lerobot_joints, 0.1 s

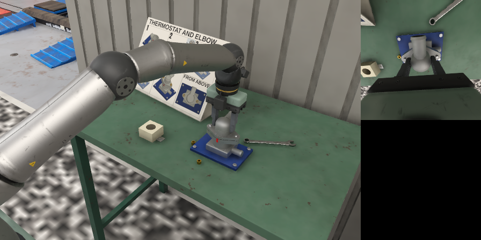R joints 18 57 7 49 -6 74 -13, 711 -180 107, 0 0 -100, 1 -100 0, 51. Torso joints 527. Base. Camera -43 -569 704, 66 49 -57, 59 -81 0
{"j1.pos": 18.0, "j2.pos": 56.9, "j3.pos": 7.3, "j4.pos": 49.5, "j5.pos": -6.4, "j6.pos": 74.0, "j7.pos": -12.5, "grip.pos": 46, "t1.pos": 527.4, "forward.pos": 0.0, "left.pos": 0.0, "turn_left.pos": 0.0}

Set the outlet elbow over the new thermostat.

{"j1.pos": 18.0, "j2.pos": 56.9, "j3.pos": 7.2, "j4.pos": 49.7, "j5.pos": -6.4, "j6.pos": 73.7, "j7.pos": -12.5, "grip.pos": 37, "t1.pos": 527.3, "forward.pos": 0.0, "left.pos": 0.2, "turn_left.pos": 0.0}
